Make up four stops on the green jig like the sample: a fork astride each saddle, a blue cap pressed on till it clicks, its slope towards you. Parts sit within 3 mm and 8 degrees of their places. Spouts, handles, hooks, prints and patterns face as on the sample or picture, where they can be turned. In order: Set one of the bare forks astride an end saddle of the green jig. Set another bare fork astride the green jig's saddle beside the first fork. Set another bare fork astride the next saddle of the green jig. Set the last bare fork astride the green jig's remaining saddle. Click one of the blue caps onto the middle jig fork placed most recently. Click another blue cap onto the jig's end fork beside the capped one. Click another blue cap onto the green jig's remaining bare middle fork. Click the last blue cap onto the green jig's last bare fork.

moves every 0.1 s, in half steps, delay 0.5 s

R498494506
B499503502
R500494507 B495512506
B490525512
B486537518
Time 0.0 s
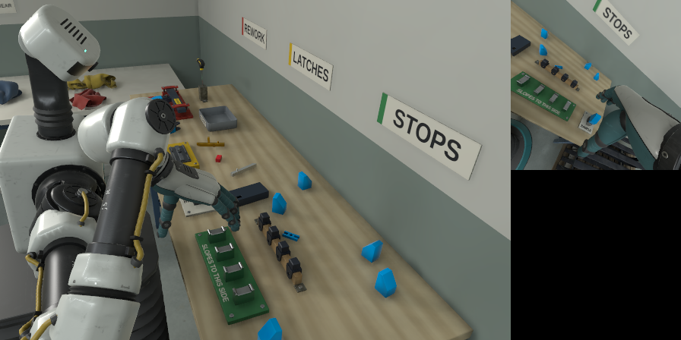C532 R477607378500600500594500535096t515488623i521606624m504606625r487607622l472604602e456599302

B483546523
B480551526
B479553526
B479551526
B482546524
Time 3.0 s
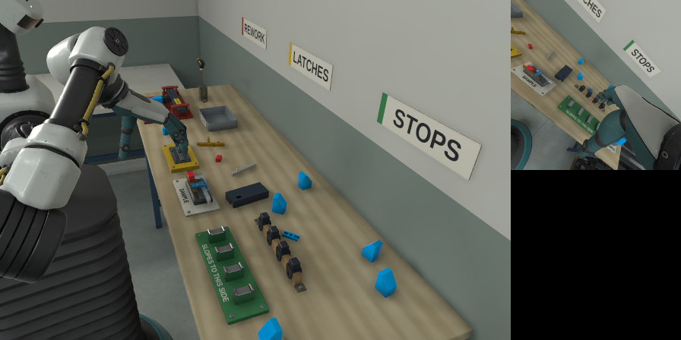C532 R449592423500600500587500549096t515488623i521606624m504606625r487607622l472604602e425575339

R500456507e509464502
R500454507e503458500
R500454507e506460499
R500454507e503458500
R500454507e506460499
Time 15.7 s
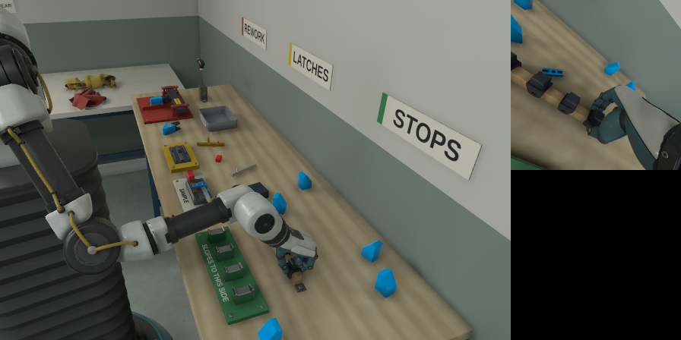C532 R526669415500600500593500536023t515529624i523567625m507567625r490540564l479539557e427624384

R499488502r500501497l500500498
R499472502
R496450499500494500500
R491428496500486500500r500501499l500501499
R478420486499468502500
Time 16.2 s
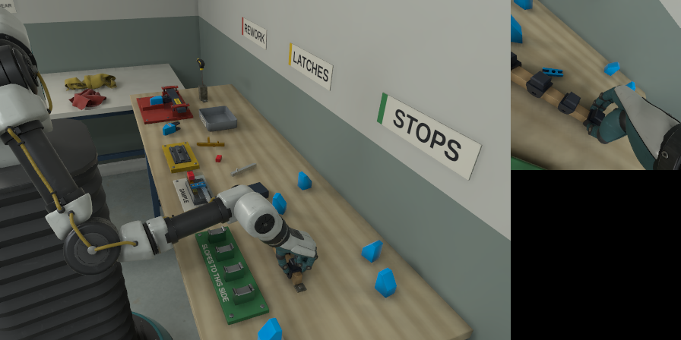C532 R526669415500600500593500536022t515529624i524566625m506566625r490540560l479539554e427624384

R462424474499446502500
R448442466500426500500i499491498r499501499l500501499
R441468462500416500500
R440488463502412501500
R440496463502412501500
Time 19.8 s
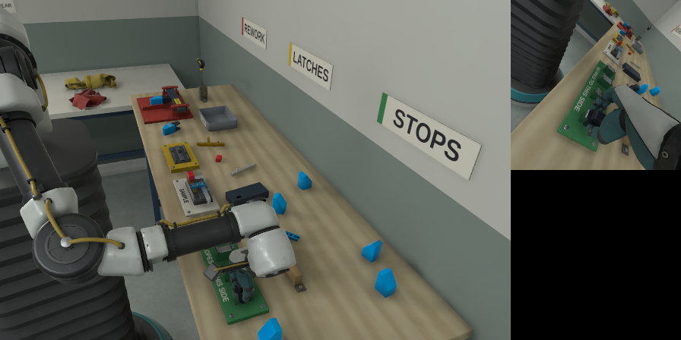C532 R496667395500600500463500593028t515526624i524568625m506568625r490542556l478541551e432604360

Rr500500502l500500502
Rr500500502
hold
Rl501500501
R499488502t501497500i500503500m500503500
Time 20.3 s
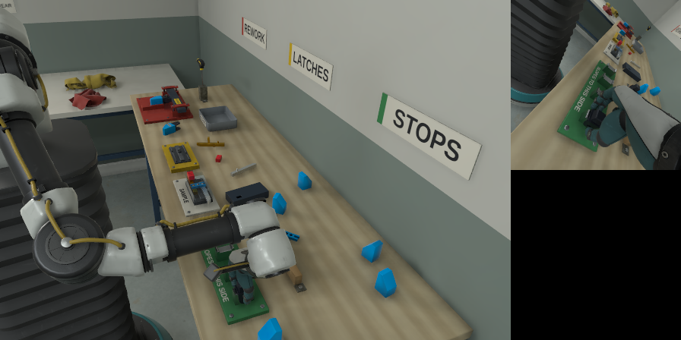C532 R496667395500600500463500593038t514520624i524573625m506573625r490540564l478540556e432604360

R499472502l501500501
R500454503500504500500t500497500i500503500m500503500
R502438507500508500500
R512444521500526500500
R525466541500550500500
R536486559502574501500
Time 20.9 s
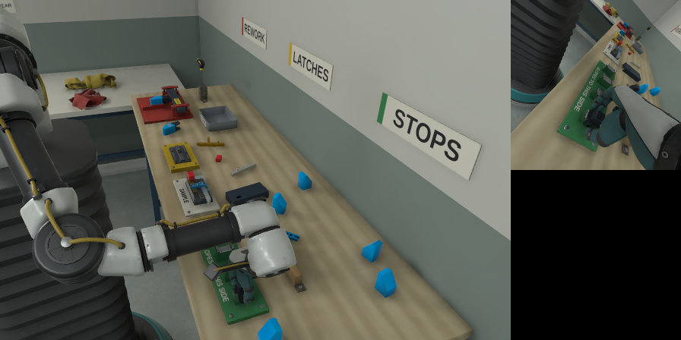C532 R497664395500600500463500593043t515518624i524576625m506576625r490540566l479540559e432603359

R542496568500584500500
R546498572500590500500
R545498573501590498500
R546498572501590498500
R547498575500590497500
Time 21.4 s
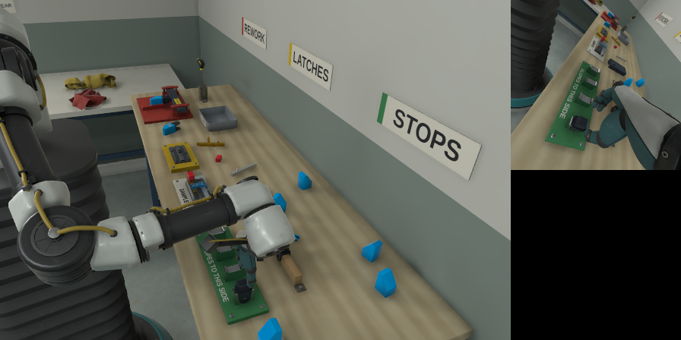C532 R502655402499600500498500600045t515517624i524577625m506577625r490540566l479540559e431597353

R548502573498590499500
R546506572498590499500
R539508561498578499500
R525508546498556499500
R514504525498530499500
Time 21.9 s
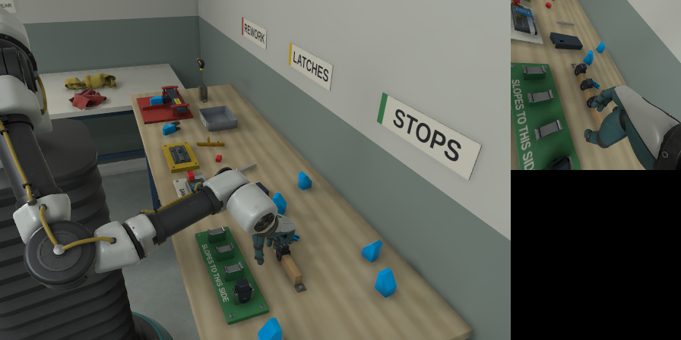C532 R513656419499600501565500576045t515517624i524577625m506577625r490540566l479540559e427612364

hold
R500498503498504499500
hold
hold
R498514503t500502500
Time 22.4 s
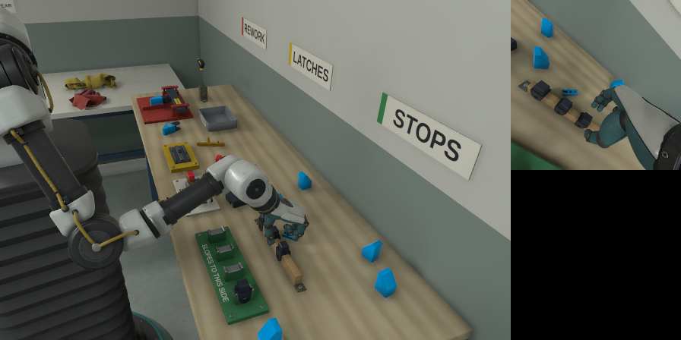C532 R521657429499600501593500538045t515517624i524577625m506577625r490540566l479540559e426627392

R499534502
R497548500t500506500i500497500m500498500r500500499
R497546500t500501500m500497500r501500500
R497536500t500505500i500497500r500500499
R497524500t500498500i500499500m500499500r500501500
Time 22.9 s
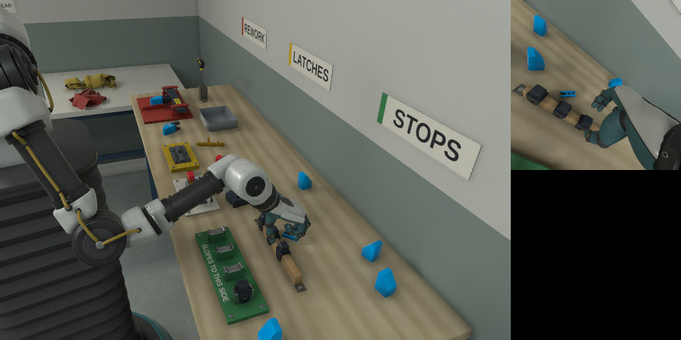C532 R521659430500600500593500536044t515518624i524577625m506577625r490540566l479540559e426628394

R497512500t500498500r499500500
Ri500501500
hold
Rt500506500i500494500m500494500
Rt500512500i500488500m500488500r501500500
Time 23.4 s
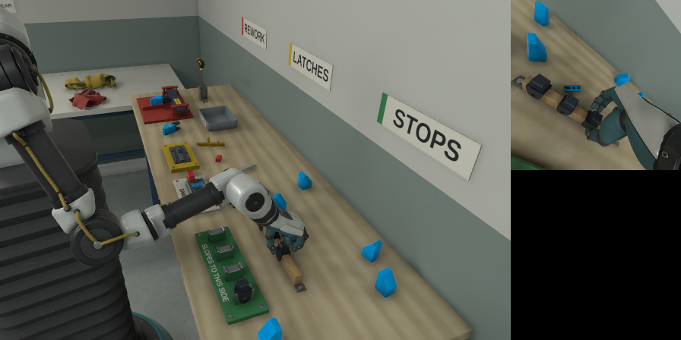C532 R521669429500600500593500536038t515521624i524574625m506574625r490540566l479540559e423629396

Rt500512500i500488500m500488500
Rt500502500i500498500m500499500
Rt501507498i499499499m500499499r500500499l500500499
Rt502515495i499495498m499496497r500500497l500500497
Rt502518494i499492497m499492496
Ri499491497r500500497l501500498
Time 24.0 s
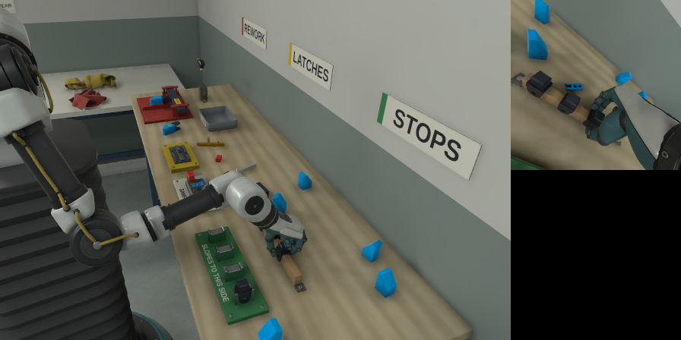C532 R521669429500600500593500536025t515527625i524566626m507566625r490540566l479540559e423630396

Rt501518495i498488497m500489497r500500497l501501498
Rm500490497l500500498
Ri499489497r500500497l500500498
Ri499490497l500500498
R499488502t502519494r500500497l500501498
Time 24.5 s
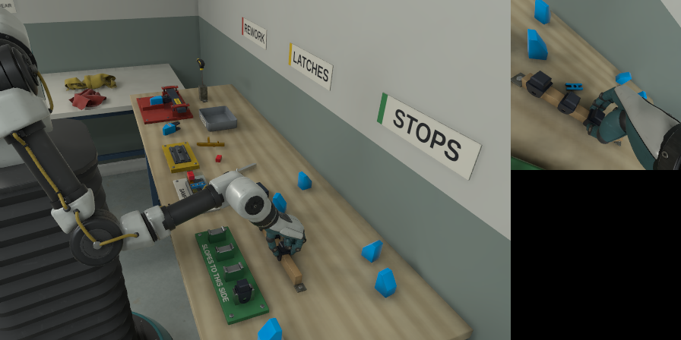C532 R521669429500600500593500536022t515529624i524566625m506566625r491540563l479540557e423630396

R499472502
R496450499500496500500
R489430494500488500500r499501499l500501498
R478422486500470500500
R462424477500444500500
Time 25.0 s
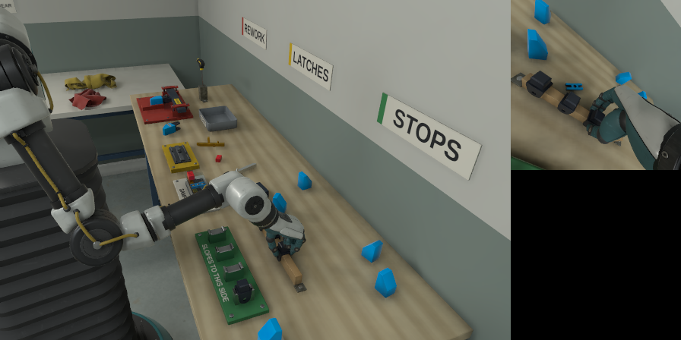C532 R521669429500600500593500536022t515528624i524565625m506565625r491540559l479540553e423630396

R448442469500424500500r500502499
R439468465500416500500
R436488465502412501500
R438498466502410501500
R439504468502412501500
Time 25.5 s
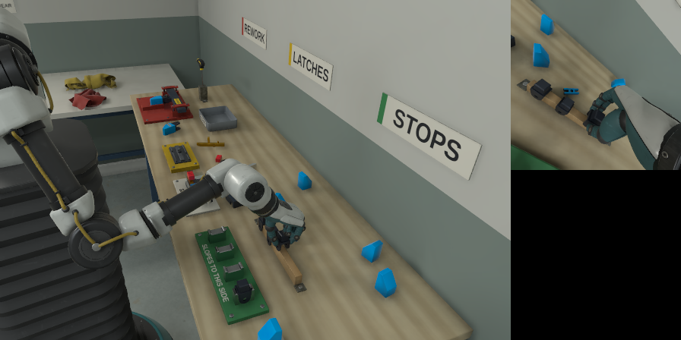C532 R519656428500600500588500548022t515528624i524565625m506565625r490541557l478542551e426625384

R439512465500412500500
R441518466502412501500
R442522464500414503500
R451520471502428501500
R464514481500448500500
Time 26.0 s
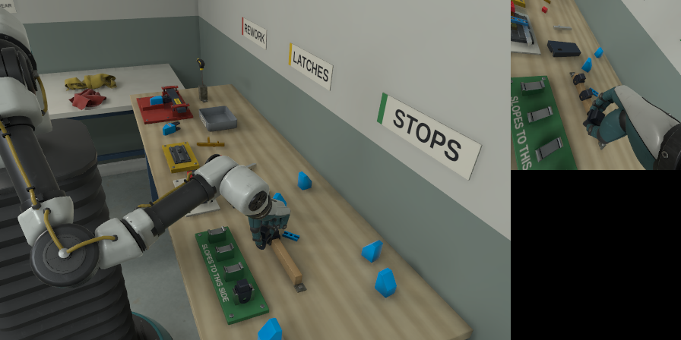C532 R505651420500600500537500593022t515528624i524565625m506565625r490542556l478542551e428606358

R480506490500470500500
hold
hold
hold
R497514500499500502500
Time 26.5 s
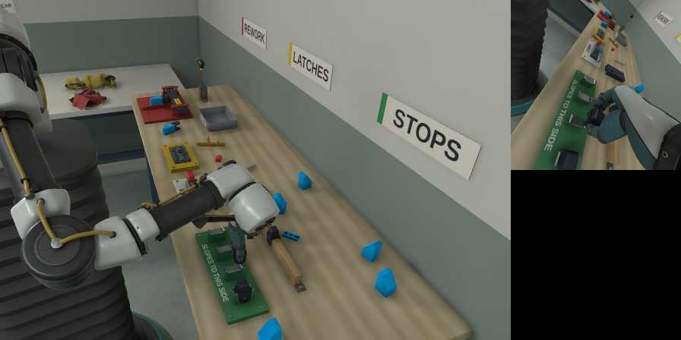C532 R492656412501600500472500596022t515528624i524565625m506565625r490542556l478542551e430603357

R497530500
R497540500499498502500
R499538502
R499530502500498500500
R499520502
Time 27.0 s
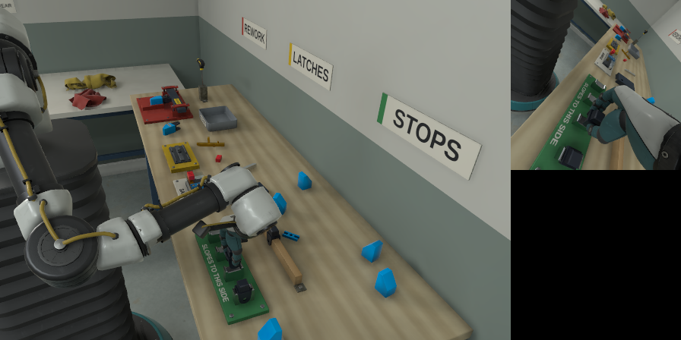C532 R490657411500600500464500593022t515528624i524565625m506565625r490542556l478542551e430604358

R499510502
Rt501515496i499493498m500493498
Rt500505499i500498499m500498499
Rt500499500i500501500m500501500
Rt500497500i500503500m500503500
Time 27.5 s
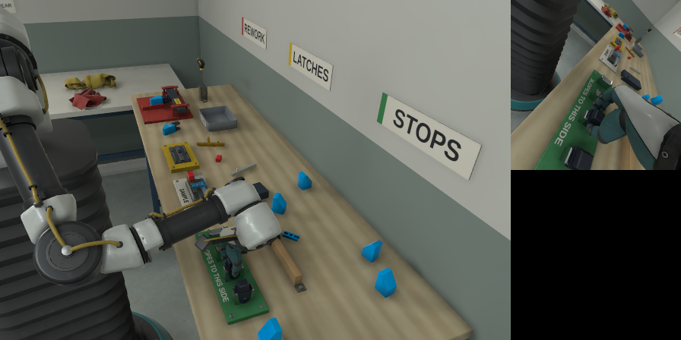C532 R490666411499600500463500593022t515528624i524565625m506565625r490542556l478542551e429610363

Rt500495500i500505500m500505500
Rt500493500i500507500m500507500r500500503l500498504
Rt500495500i500505500m500505500r500499504l500499503
Rt500498500r500498507l500498505
hold
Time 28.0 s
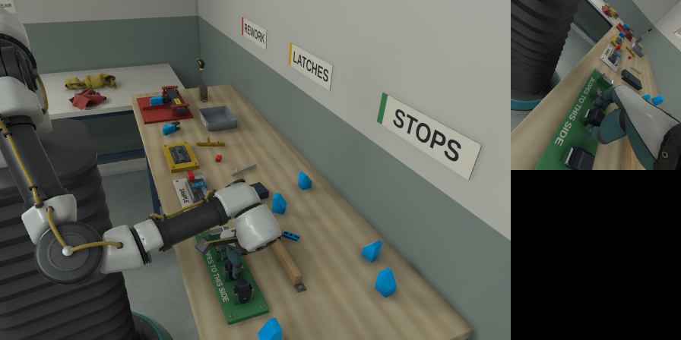C532 R490667411499600500463500593026t515526624i524567625m507567625r490542556l478542551e428611364

Rr500500503l500500502
Rr500500502l501500502
Rr500500502
Rl500500502
Rr500500501l500500502
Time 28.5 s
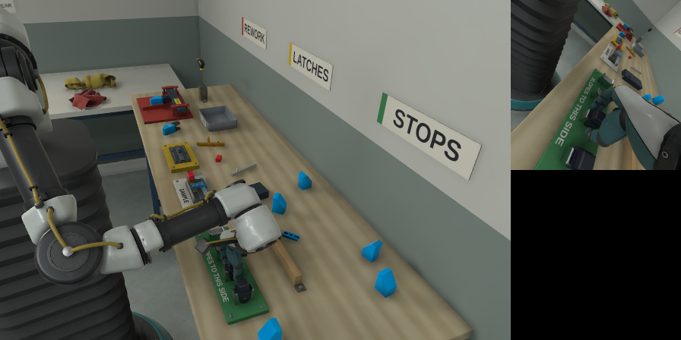C532 R490667411499600500463500593038t514520624i524573625m507573625r490540564l478539556e428611364

R499488502t501497500i500503500m500503500
R499472502
R499454504500502500500t500497500i500503500m500503500
R502440507500508500500
R513444520500526500500
R526466539500552500500
R537486557500574500500
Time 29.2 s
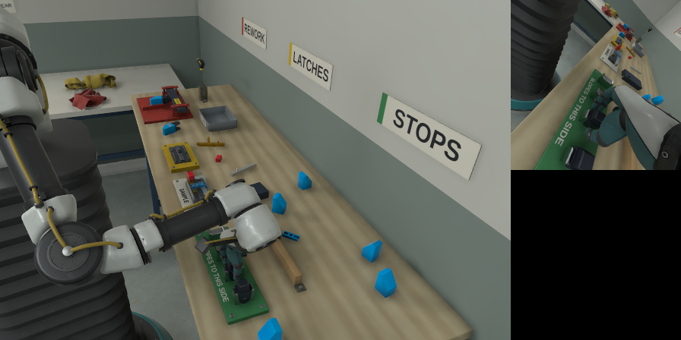C532 R490665411499600500463500593043t515518624i524576625m507576625r490540566l479539559e429610363

R544496565500584500500
R547498567500588500500
R549498569501590498500
R549498571500592497500
R548500570500592497500
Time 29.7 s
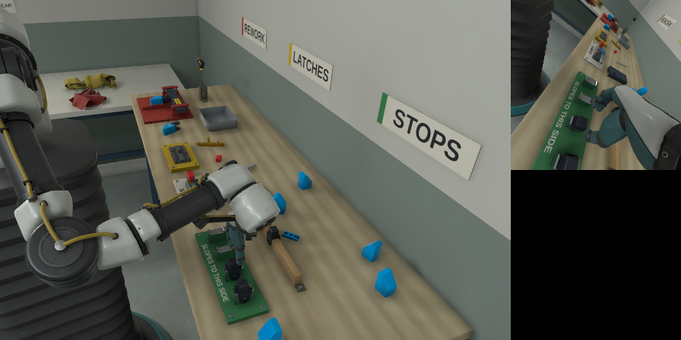C532 R496656418499600500498500600045t515517624i524577625m507577625r490540566l479539559e429606359

R549502569498590499500
R547508567498588499500
R539508559498576499500
R525508543498556499500
R515504524497532498500
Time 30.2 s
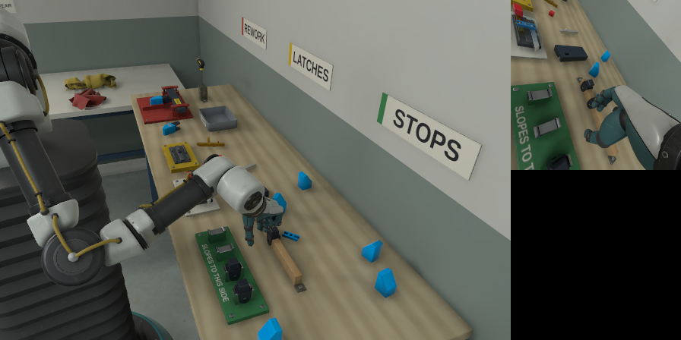C532 R508656434499600501566500575045t515517624i524577625m507577625r490540566l479539559e424623378

hold
hold
R497496500500500500500
hold
hold
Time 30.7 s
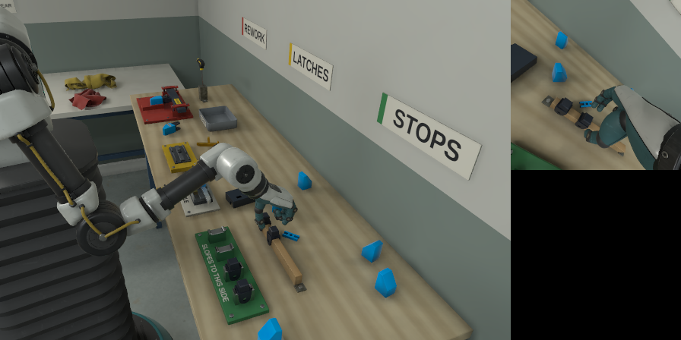C532 R515658444500600500593500537045t515517624i524577625m507577625r490540566l479539560e421632407

R498516503t500502500
R497534500
R496546499t500506500i500498500m500498500l500500499
R497542500t500501500i500497500m500497500l501500500
R496536502t500505499
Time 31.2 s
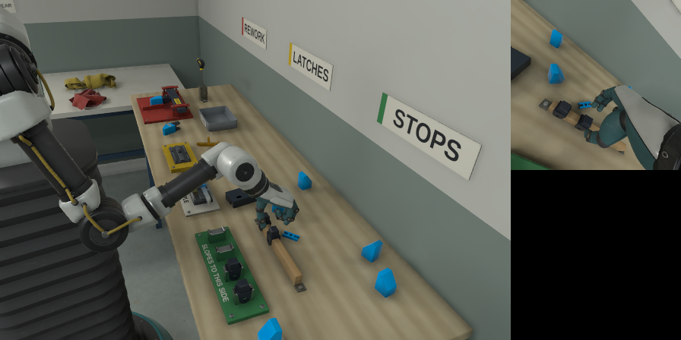C532 R516658444500600500593500536045t515517624i524577625m507577625r490540566l479539559e421632408

R497526500t500498500i500499500l500500501
hold
hold
hold
Rt500512500i500489500m500489500
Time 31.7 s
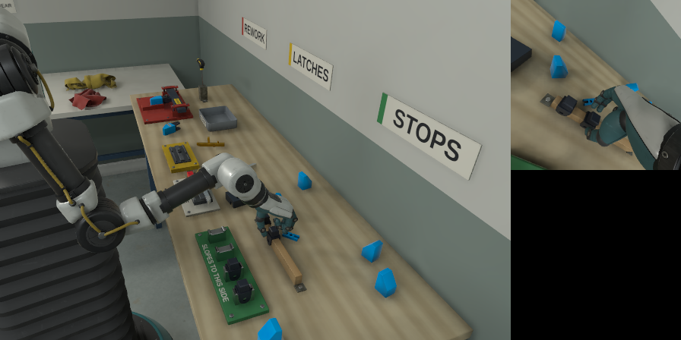C532 R515668444500600500593500537037t515522624i524574625m507574625r490540566l479539559e419633409

Rt500512500m500488500
Rt500512500i500488500m500488500
Rt500502499i500500499m500500499l500500499
Rt501511496i499497498m499498497r500500498l500500498
Rt502519493i498494497m499494496r500500497l501500497
Ri499492498m499492497r500500497
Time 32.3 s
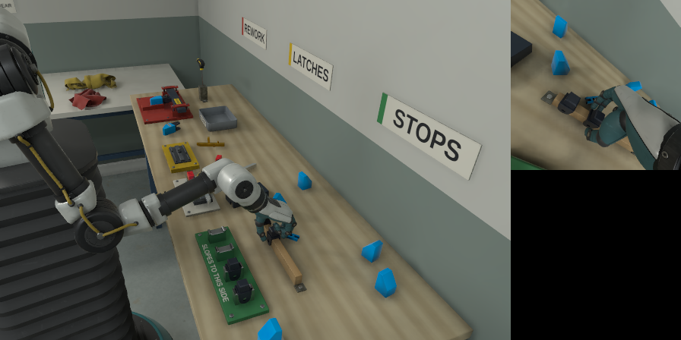C532 R515669444500600500593500537028t515525624i524568625m507568625r490540566l479539560e419633409

Rt502517495i499490498m500490497r500500497l501501497
Rr500500497
Ri499490497r500500497l500500498
Rt501517495r500500497l500500498
hold
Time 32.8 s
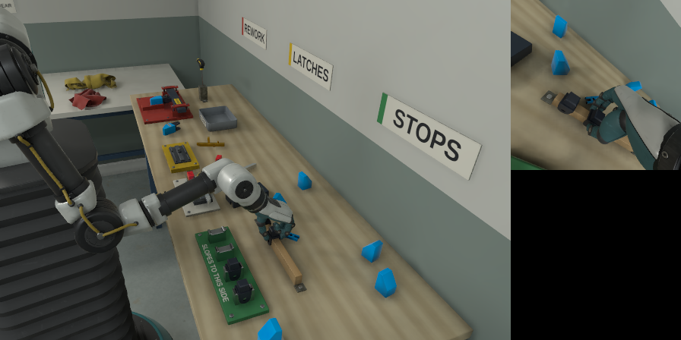C532 R515669444500600500593500536022t515529623i523567625m506566625r490540564l479539557e419633409

R499482502r500501497l500501498
R497464500
R493438500498492499500
R485422494500480500500r499501499l500501499
R469420485500456500500
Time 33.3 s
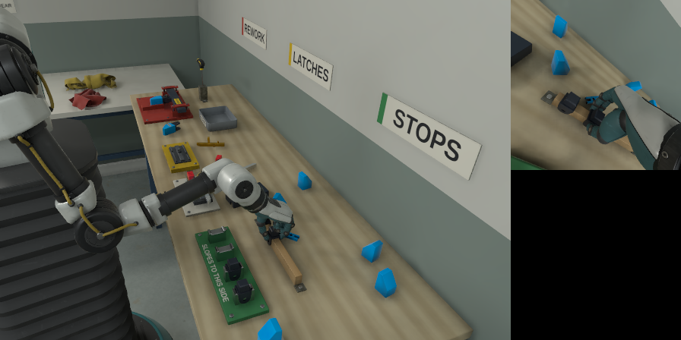C532 R515669444500600500593500536022t515529624i524565625m507565625r490540559l479540554e419633409

R453430475499434502500
R441456469499420502500r500502499l500500499
R437478468500414503500
R435496470502410501500
R437500471502410501500
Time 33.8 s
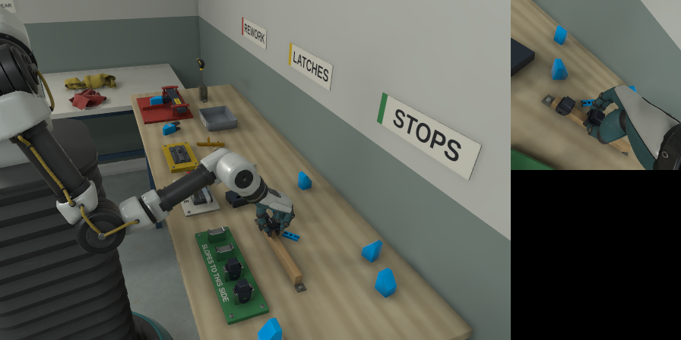C532 R513656443500600500588500548022t515529624i524565625m507565625r490542556l478542552e421632403

R435508470502412501500
R437516468500412503500
R438522469500412503500
R444522471502418501500
R457518478502436501500
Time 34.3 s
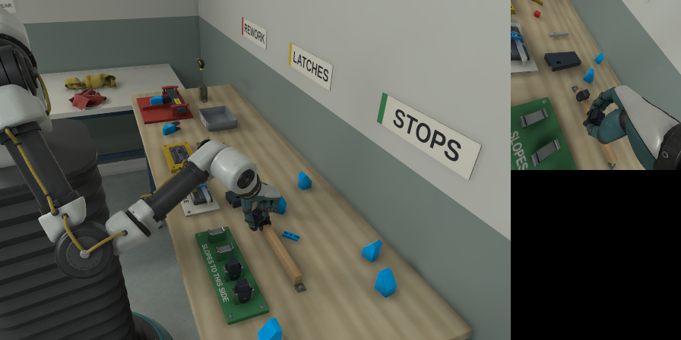C532 R501651436500600499544501590022t515529624i524565625m507565625r490543556l478542551e425621375

R471512486500458503500
R485504496500480503500
hold
R497498500
hold
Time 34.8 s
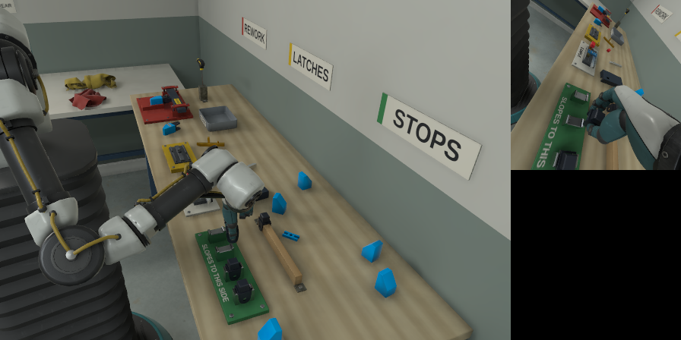C532 R487655429501600499476501597022t515529624i524565625m507565625r490544556l478542551e427615368

hold
R499512502
R499528502
R499540502499498502500
R497538500
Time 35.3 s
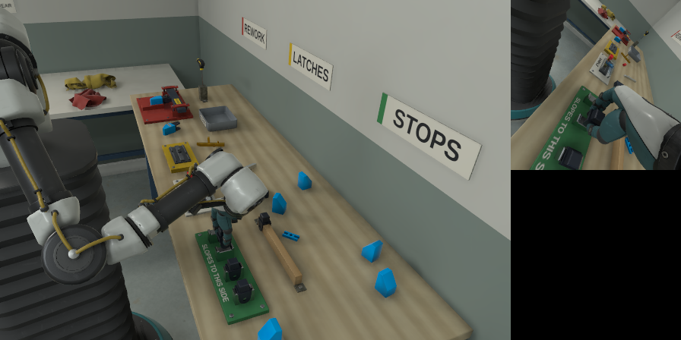C532 R484657427499600500464500593022t515529624i524565625m507565625r490544556l478542551e427615368

R499530502
R497522500500500500500
hold
Rt502513496i499493498m499493497
Rt501505499i500498499m500498499
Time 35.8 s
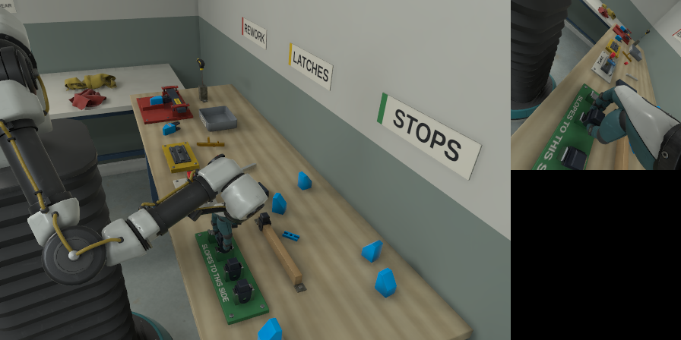C532 R484662427499600500463500593022t515529624i524565625m507565625r490544556l478542551e426619372

Rt500499500i500501500m500501500
Rt500497500i500503500m500503500
Rt500495500i500505500m500505500
R499498502t500494500i500507500m500507500r500498504l500499504
Ri500504500m500505500r500499503l500499503
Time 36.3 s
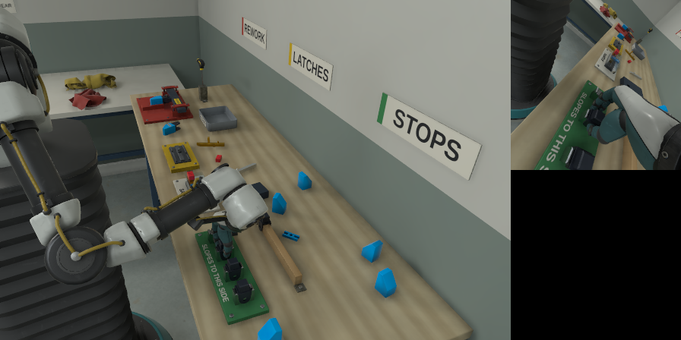C532 R484666427499600500463500593022t515528624i524565625m506565625r490544556l478542551e425620373

Rr500498506l501498505
Rr500499504l500500503
Rr500500504l500501503
Rr500500502l500500502
Rr500500502
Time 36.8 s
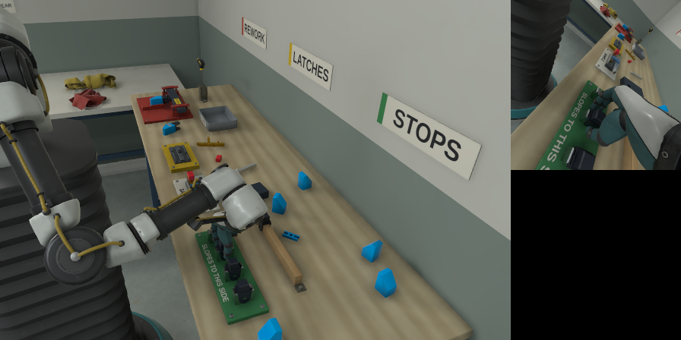C532 R484667427498600500463500593037t514521624i524573625m507573625r490542559l478541553e425620373

Rr500500502
Rr500500502l501500501
R499488502t501497500i500504500m500503500r500499501
R499474502r500499501
R500454503500504500500l500499501
R504440508500508500500
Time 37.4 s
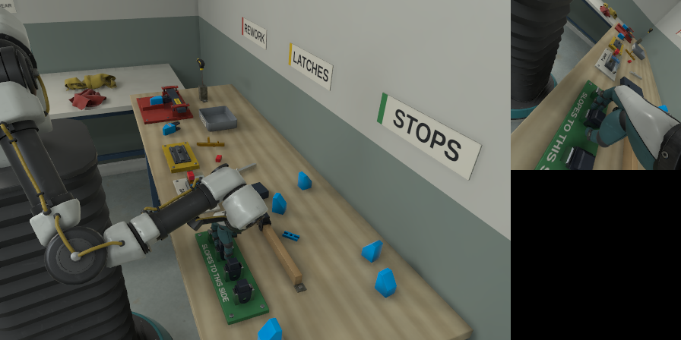C532 R484666427499600500463500593038t514520624i524573625m507574625r490541565l478540558e425620373

R513444520500526500500
R527466537500552500500
R538486553500574500500
R545496561500584500500
R550498564500588497500
R550498564500590497500
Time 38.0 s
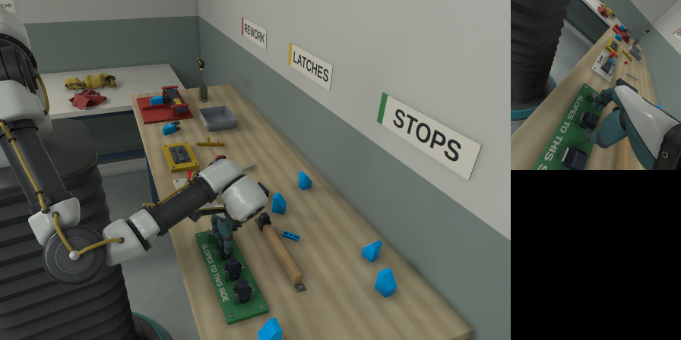C532 R484658428499600500466500594044t515518624i524577625m507577625r490540566l478539559e427616369

R550498567500592497500
R548500566500590497500
R547504565497590498500
R548508563497588498500
R540508554497576498500
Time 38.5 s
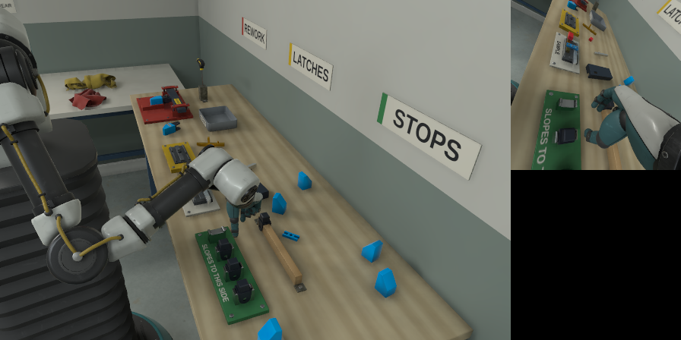C532 R495656440498600500527500596044t515518624i524577625m507577625r490540566l478539559e422626383

R527506540498554499500
R513504522498530499500
R504500508498512499500
hold
hold
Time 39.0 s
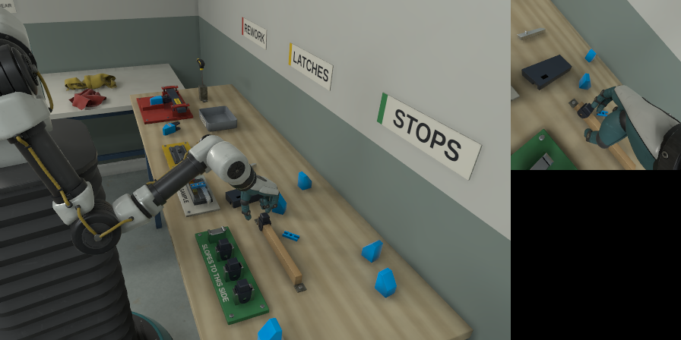C532 R507657455499600501585500553044t515518624i524577625m507577625r490540566l478539559e417634418

hold
hold
hold
R499516502i500499500
R498534499i500501500
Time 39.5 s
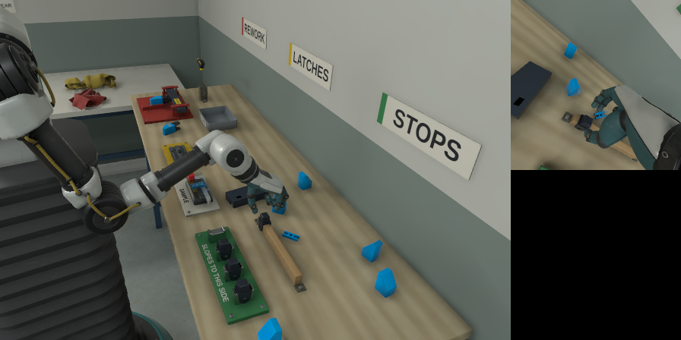C532 R510658458500600500593500536044t515518624i524577625m507577625r490540566l478539559e416633424

R498546499t500506500i499498500m500498500r500500499
R498544499t500502500r499500500
R497536500t500505500m500498500r500500499
R497526500t500499500i500501500m500501500r500500501
Rt500506499i500498500m500498499r500500499l501500499
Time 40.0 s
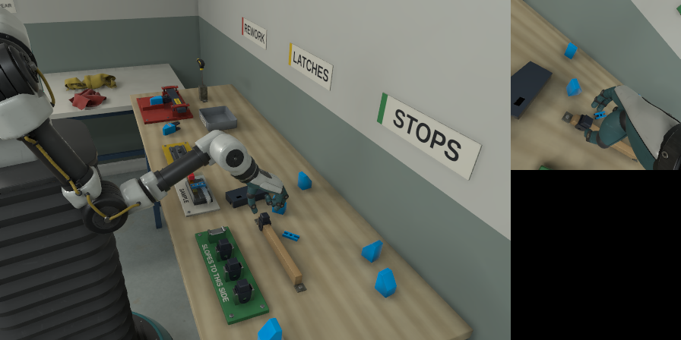C532 R510660458500600500593500536044t515517624i524576625m507577625r490540566l478539559e415633424

R497502500t500498500i501499500m500500501r500500501l501500500
Rm500500501
Rt500503501i500496501m500496501
R499496502t500510501i500489501m500488500
Rt500511500i500489500m500487500
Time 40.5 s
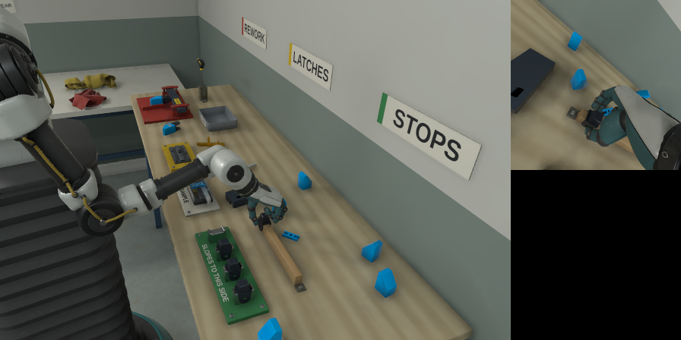C532 R510669458500600500593500536039t515521624i523575625m507575625r490540566l478539559e414634423

Rt500502499i500498499m500498499r500500499
Rt500508498i499498499m499498498r500500498l500500499
Rt501516495i499494498m499495497r500500497l500500497
Rt502520494i499491498m499491497r500500497
Rt502518494r500500497l501501497
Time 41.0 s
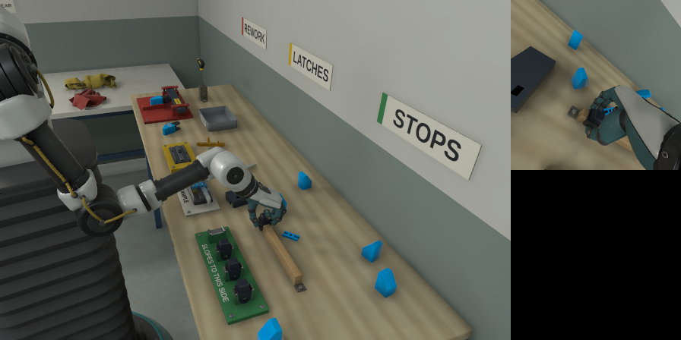C532 R510669458500600500593500536025t515527625i524567626m507567626r490540567l479539559e414634423

Rt501518494i498489497m500490496r500500497
Rr500500497l501501498
Rr500500497l500500498
hold
R497488500i499490497r500501497l500500498
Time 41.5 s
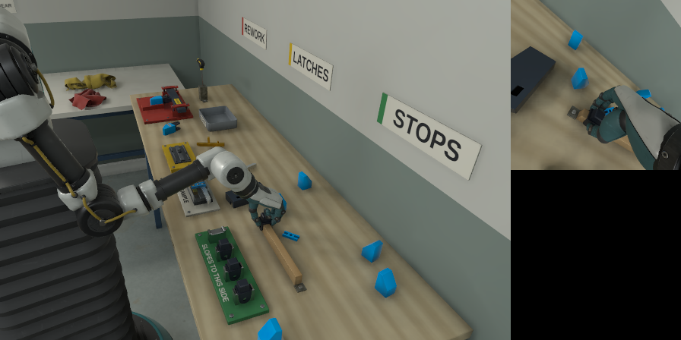C532 R510669458500600500593500536022t515529624i524567625m506566625r490540563l479539557e414634423

R497472500
R494450501500496500500
R490430497500488500500r500501499l500501499
R477420491500470500500
R460424483500446500500
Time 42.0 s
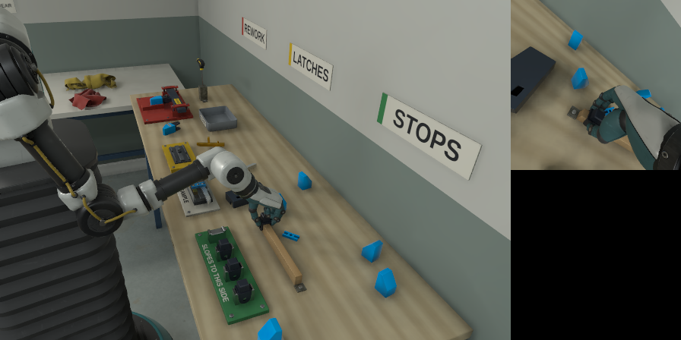C532 R510669458500600500593500536022t515529624i523566625m506566625r490540559l479540553e414634423

R446444475499426502500r499501499l500501499
R439470472499414502500
R434490471499412502500
R434498471500412500500
R436506472502412501500
